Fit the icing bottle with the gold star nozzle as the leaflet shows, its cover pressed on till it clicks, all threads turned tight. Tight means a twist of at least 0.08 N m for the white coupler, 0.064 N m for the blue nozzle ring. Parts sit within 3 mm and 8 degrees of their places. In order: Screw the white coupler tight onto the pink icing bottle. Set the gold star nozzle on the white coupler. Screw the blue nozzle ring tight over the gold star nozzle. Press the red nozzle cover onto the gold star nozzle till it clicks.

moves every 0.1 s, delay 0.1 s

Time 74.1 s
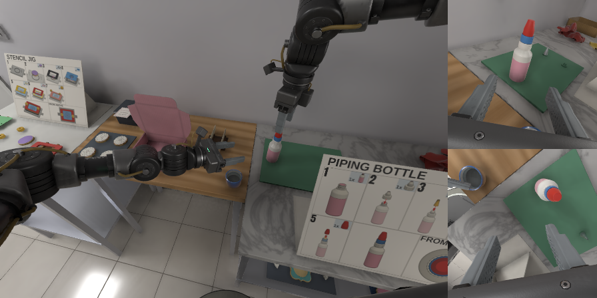C546 R544589361500600500558500582060e591504323 L513617362588526540541500409063e396581309

hold
hold
hold
hold
hold
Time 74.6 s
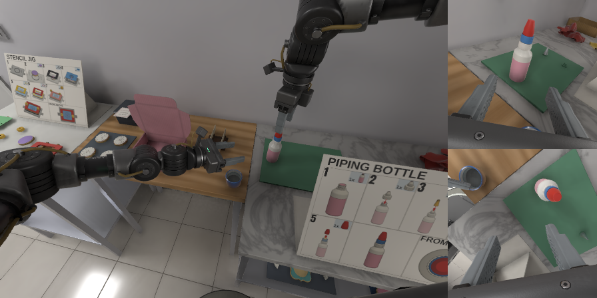C546 R544589361500600500558500582060e591504323 L513617362588526540541500409063e396581309

done
